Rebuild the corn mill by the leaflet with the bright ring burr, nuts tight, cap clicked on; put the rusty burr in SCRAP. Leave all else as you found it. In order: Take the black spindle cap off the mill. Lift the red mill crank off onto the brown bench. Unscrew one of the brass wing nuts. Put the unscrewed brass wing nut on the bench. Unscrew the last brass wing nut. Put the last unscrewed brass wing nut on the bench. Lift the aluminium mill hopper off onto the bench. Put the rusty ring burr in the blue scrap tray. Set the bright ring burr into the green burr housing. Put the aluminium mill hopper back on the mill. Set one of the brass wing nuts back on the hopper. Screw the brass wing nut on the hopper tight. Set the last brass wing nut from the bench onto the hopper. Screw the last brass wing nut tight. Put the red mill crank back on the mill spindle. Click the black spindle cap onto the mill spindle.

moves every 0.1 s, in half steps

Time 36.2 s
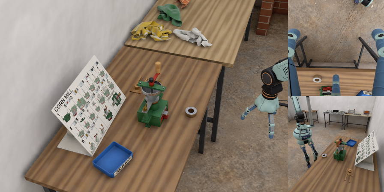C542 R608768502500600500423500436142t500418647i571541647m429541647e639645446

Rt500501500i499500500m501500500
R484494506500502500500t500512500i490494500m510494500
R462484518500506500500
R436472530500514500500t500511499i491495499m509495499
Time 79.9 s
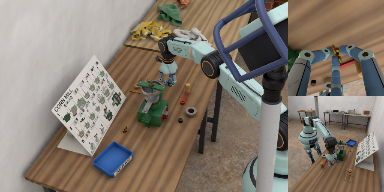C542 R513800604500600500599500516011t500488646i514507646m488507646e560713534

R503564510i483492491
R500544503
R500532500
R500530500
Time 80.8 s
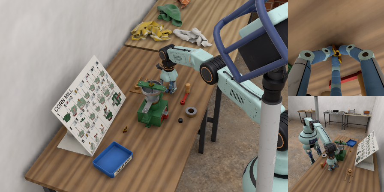C542 R514812605500600500599500516011t500489646i513508646m488507647e560723536

R500498500t500502499i497499499m503499499
Rt500498500i501501500m499501500
R500494500t500497500i503502500m497502500
R500474500t500493500i505503500m494503500
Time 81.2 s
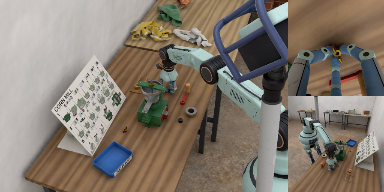C542 R514811605500600500599500516015t500486646i515509647m486508647e560722536

R500454500t500480500i517510499m483510499
R498446499500496500500t500470500i525514499m475515499
R498446496500492500500t500464500i531518500m469518500
R495448496500488500500t500466500i529517500m470517500
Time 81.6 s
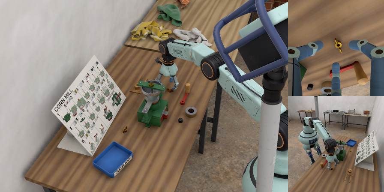C542 R513800605500600501598500518069t500457647i537521647m464521647e560715534

R494450495500486500500t500478500i519511500
R492452491498486499500
R490450490498486499500
R487450488500484500500m499501500
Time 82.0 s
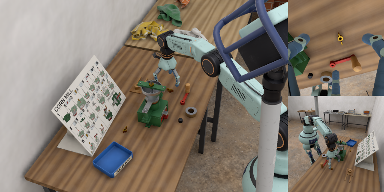C542 R511789603500600500596500529113t500436647i556532647m444532647e560710533

R485450487500484500500
R485452484500482500500
R485456484500482500500
R483454480500480500500
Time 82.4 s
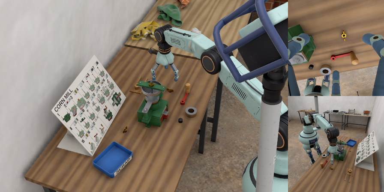C542 R508779600500600501591500541114t500435647i556532647m444532647e559704530

R481456479498480499500
R481456476498480499500
R482460477500480500500
R482460474500478500500
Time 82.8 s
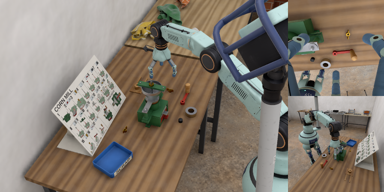C542 R504769595500600501584500555114t500435647i556532647m444532647e558699527

R481462471500478500500
R480462470500478500500
R480464470498480499500
R481464469498480499500
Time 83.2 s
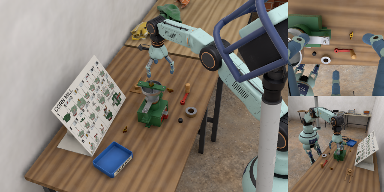C542 R500761589500600501574499568114t500435647i556532647m444532647e556694523

R482466467500478500500
R483466463499480502500
R483468463500480500500
R484470461500480500500
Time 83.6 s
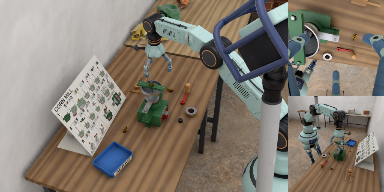C542 R496754581500600501562500578114t500435647i556532647m444532647e556688518

R484472458498480499500
R485474459498482499500
R486476458500484500500
R489482454500484500500
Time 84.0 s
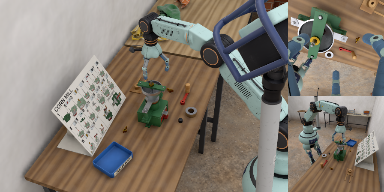C542 R492748572500600501551499586114t500435647i556532647m444532647e556681512

R490488450500484500500
R491502451500486500500
R495516456499486502500
R497532468497488500500
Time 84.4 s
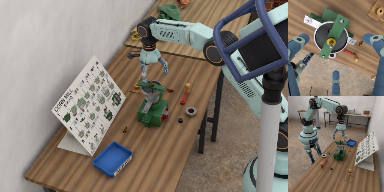C542 R491748562500600501540499591114t500435647i556532647m444532647e557674506

R499544482498490499500
R499556492
R498556499500498500500
R500554500
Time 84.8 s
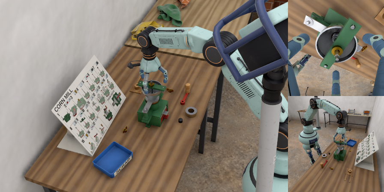C542 R490759559500600500536500593114t500435647i556532647m444532647e556675506

R502544501
R500526500
hold
R500500500
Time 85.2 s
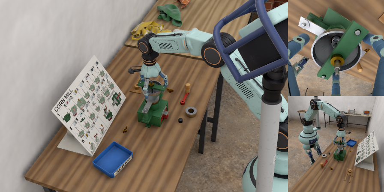C542 R490765559500600500536500593114t500435647i556532647m444532647e555677506

hold
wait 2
R500502500t500506500i496498500m504498500
hold
Ri496498500m504498500
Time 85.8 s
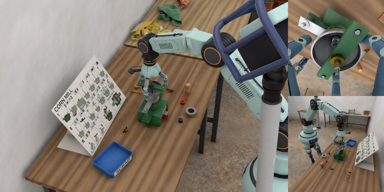C542 R490766559500600500536500593106t500440647i553531647m447531647e555677507

Ri496497500m504498500
Ri496497500m504498500
Rt500496500i496497500m504498500
Ri495498500m504497500
Ri499500500m504497500
Rt500506500i494497500m505497500
R500500500t500522499i475486497m524486497
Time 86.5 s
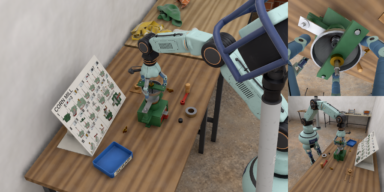C542 R491766560500600500536500593100t500438647i549528646m451528647e555677507

Rt500539494i455475486m544475486
R500498500t500547486i443468471m557468471
R500486500
R500474500
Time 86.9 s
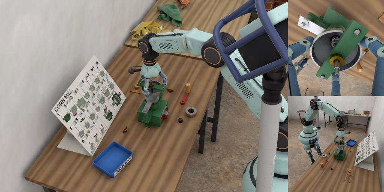C542 R491765560500600500536500593091t500446646i546527647m454526647e555677506

R500462500
R500452500
R500440500
R501428498
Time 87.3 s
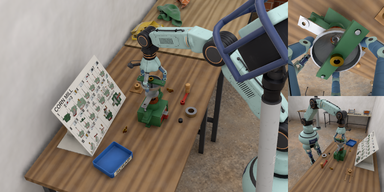C542 R490756560500600500536500593091t500446646i546527646m454526647e557674505

R501418498
R501414498
R500410500
R501416498
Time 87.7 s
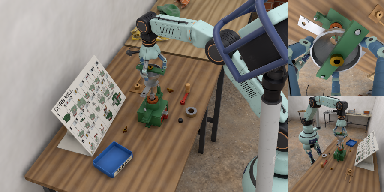C542 R490738560500600500536500593091t500446646i546527646m454526647e558672504

R505432494500504500500
R512452487500508500500
R521482475500512500500m556470471
R527512463500514500500
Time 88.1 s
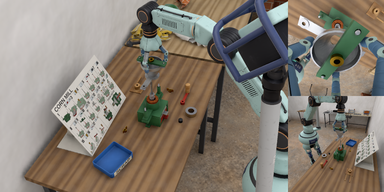C542 R493728557500600500541500591091t500446646i546527646m454526647e561668502

R530542453500520500500
R533562445500526500500
R529574444500532500500
R526578445500534500500
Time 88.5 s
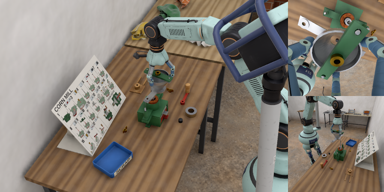C542 R499741546500600500557500582091t500446646i546527646m454527647e568659494

R522580447500532500500
R518580446500530500500
R516582445500526500500
R513580445500520500500
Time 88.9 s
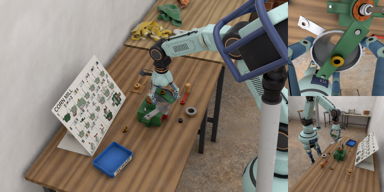C542 R503760534500600501574499567091t500446646i546527646m454527647e569657491

R509580447500512500500
R508584446
R504582448
R504582448
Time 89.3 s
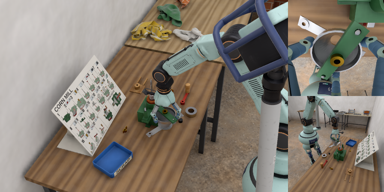C542 R505779522500600501578499562091t500446646i546527646m454527647e564660490

R499570457
R499558467
R500542480
R499530492499500502500
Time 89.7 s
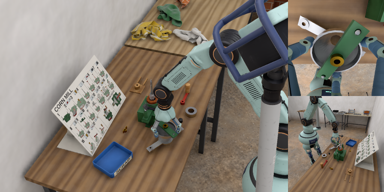C542 R505792515500600501578499563091t500446646i546527646m454527647e558664490

R500526497
R500522500
R502512501m557470471
hold
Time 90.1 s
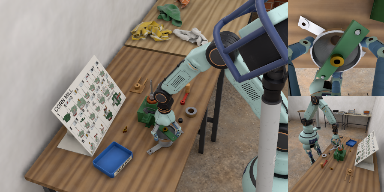C542 R505797515500600500578500563091t500446646i547527646m454527646e556666491

hold
R500504500t500524497i468481493m533483493
Rt500499500i500500501m500500501
R502502501t500498500i502501500m498501500
R502498501t500496500i503502500m497502500
R500476500t500497500i503502500m497502500
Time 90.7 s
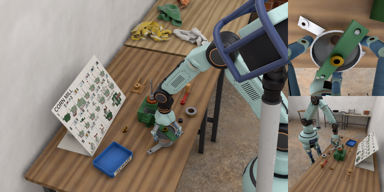C542 R505796515500600500578500563098t500442646i550529647m451529647e556666491

R502450501500496500500m498501500
R503430510502476504500t500498500i501500500
R502426524504450508500t500499500
R501436543507420510500m499500500
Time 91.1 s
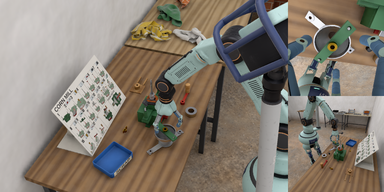C542 R505781519495600502559501581102t500440646i551529647m450529647e564659488

R501454560512400511500
R501468566516392512500
R501474566522388511500
R503478564527386510500
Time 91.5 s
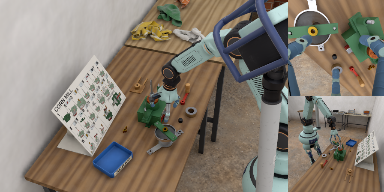C542 R505774533483598507482490598102t500441646i551529647m449529647e570656490

R501480566530388510500
R502482568531394508500
R499482572534398505500
R500486567530416503500
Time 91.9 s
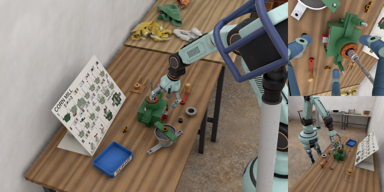C542 R505770548470595512422469554102t500441646i551529647m449529647e574656494

R500488557525438503500
R500494534514466501500
R501496513
R500500500
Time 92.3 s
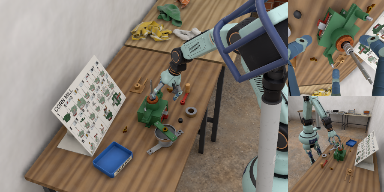C542 R505769554467593513413464534102t500441646i551529647m449529647e575657497

hold
hold
R500500500
R492508504t500511501i491495500m509495500
R477522511t500512501i490494500m510495500
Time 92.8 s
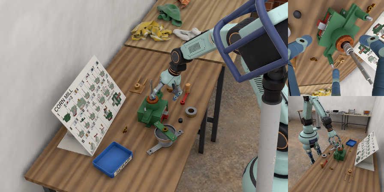C542 R504770554467593513413464534099t500442647i550529647m450528647e574657497

R464538516t500501500i500500499m500500499
R459550519t500508499i488493499m511493499
R465550517t500496500i497498500m503498500
R481538509t500501500i493496500m507496500
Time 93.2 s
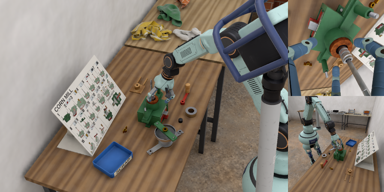C542 R496779558467594513413465534077t500451647i539523646m460523646e567665503

R494530501t500502500i501501500m499501500
R501526498
R502520501
R502510501
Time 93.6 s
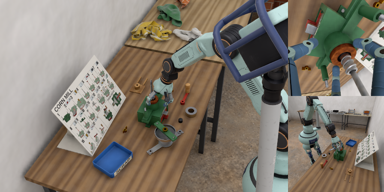C542 R496785558467594513413465534077t500453647i540523646m460523646e564668505

hold
hold
hold
Ri483490500m516491500
Ri483490501m517490501
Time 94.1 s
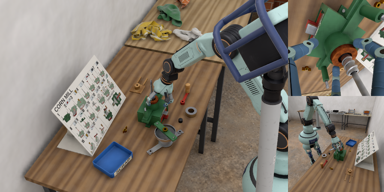C542 R496785558467593513413464534074t500453647i538522647m462522647e564668505

Ri483490500m517490500
R500504500500498500500i481490499m518490499
Ri479490497m521490497
R503508500498500499500m521492496
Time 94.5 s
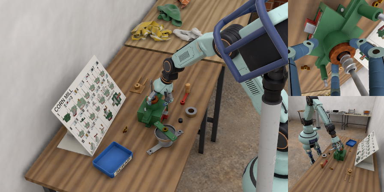C542 R495784558466593514413463533068t500453647i536518650m465517650e565667505

hold
Ri479492495
hold
hold
R497506500
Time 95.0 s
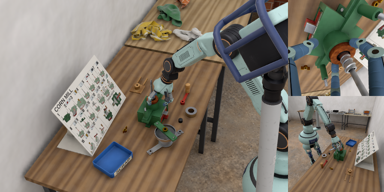C542 R496784558466593514413463533067t500453647i536518651m466517650e565667505

R493500502
R493492502
R496482502
R498464499
